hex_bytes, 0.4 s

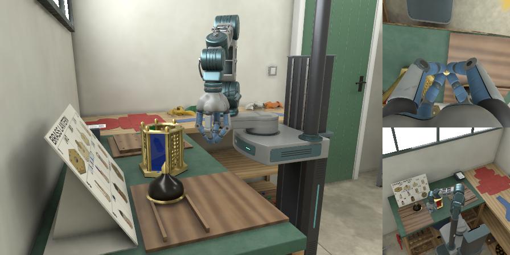R 71 256 893, 0 100 0, -37 0 -93, 9, tips 0 -14 156, 14 0 156, 0 14 157, -13 0 156. Base. Camera 394, 0 24 97, 100 1 0

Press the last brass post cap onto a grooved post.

46D7C754D800800800FFF800800800800800800800800800800800800800800800
